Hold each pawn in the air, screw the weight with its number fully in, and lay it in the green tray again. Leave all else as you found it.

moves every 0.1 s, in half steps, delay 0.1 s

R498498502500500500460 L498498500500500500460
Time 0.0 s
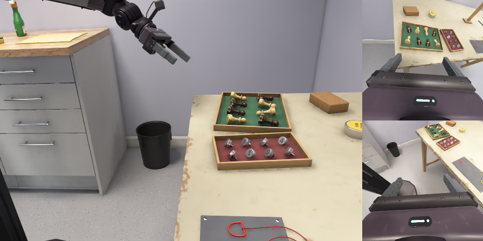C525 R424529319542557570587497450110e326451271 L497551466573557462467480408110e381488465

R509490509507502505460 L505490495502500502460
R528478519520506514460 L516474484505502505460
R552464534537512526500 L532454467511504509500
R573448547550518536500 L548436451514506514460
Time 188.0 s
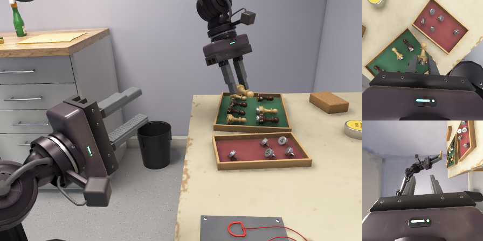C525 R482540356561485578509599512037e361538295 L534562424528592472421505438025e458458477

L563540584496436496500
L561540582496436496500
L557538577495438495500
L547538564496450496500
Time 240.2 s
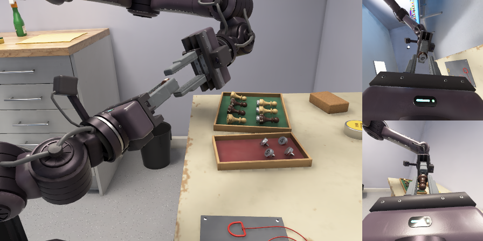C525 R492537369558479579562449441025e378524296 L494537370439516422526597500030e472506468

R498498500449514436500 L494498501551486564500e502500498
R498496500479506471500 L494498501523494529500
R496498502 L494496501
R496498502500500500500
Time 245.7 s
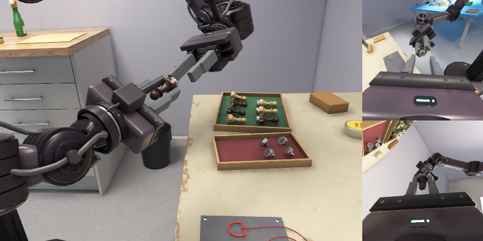C525 R493537369560490580425457551025e375545319 L497536375445537425427522565038e476459454

R496498500435518420500 L500500504556490472500e443390419
R498498502440516427500 L500500504549492476500e444422449
R498498502449514436500 L500500504543492479500e452448478
R498498502453512440500 L500500502541492481500e461468506
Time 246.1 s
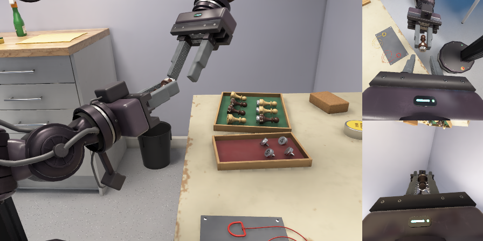C525 R492537369564490576429532563025e371545313 L498536375461573444425510565038e464434438

R498498500447514433500 L498500500543492479500e472482513
R498496498442516425500 L494500499545492477500e487492505
R496496500439516422500 L482502486534494484500e503498492
R496496500439516422500 L471504468517496492500e512506487
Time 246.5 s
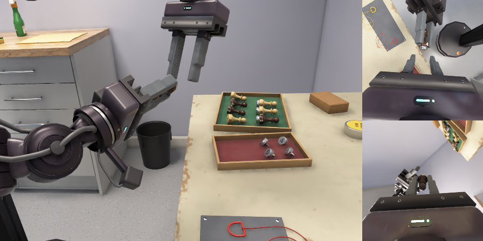C525 R493537369566487574466583545025e370543308 L498537375477592469422502563038e457429440

R498498500453512438500 L472508466506498497500e519512492
R498500500469510458500 L477506473502500498462e520516500
R498498502482506478500 L486502486e514512500
R496496502 Le508506499
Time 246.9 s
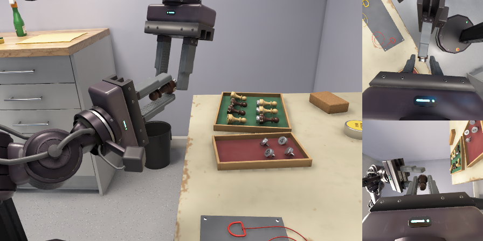C525 R493537369566483573512599512025e370540304 L493539369481595476421500561038e460431439

hold
hold
hold
hold
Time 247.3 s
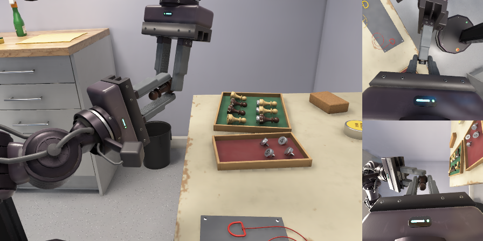C525 R493537369566483573516598509025e370540304 L492539368481595476421500562026e461431439

hold
hold
hold
L498498498
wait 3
R496498502500498500512
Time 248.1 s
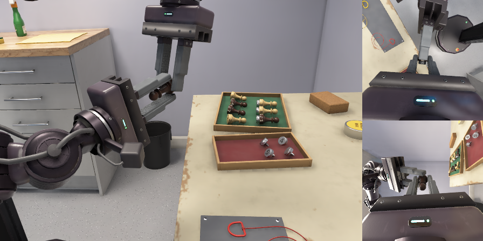C525 R493537369566483573515598509025e370540304 L492539368481595476421500562025e461431439

hold
hold
R496498502
hold
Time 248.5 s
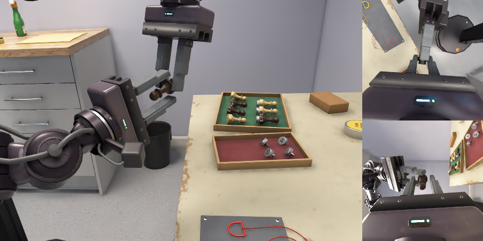C525 R493537369566483573515598510037e370540304 L492539368481595476421500562025e461431439

hold
R487500486 L505496511
R466506460 L519492530e509516523
R450512444502496502500 L526490539500498500500e513526540
R450510446503488506500 L524496535500494500500e514526536
